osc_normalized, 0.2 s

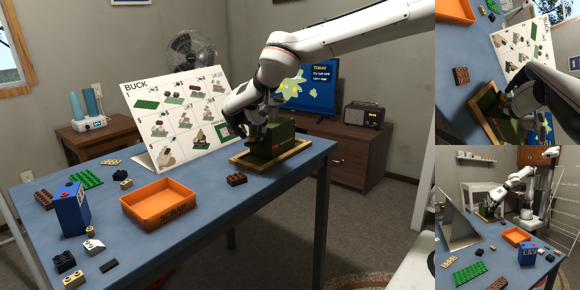R 599 91 100, 15 -47 -87, 96 29 1, 16, tips 22 41 176, 21 94 179, 9 62 97, -14 57 86, -31 56 79. Base. Camera 57 679 398, 71 -60 -37, -67 -74 -9

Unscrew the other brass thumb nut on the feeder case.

[0.004, -0.005, -0.001, 0.005, 0.010, -0.437, 0.76, 0.000, 0.000, 0.000, 0.000, 0.000, 0.000, 0.000, 0.000, 0.000, 0.000, 0.009, 0.015, 0.000, 0.000, 0.000, 0.000, 0.000, 0.000]
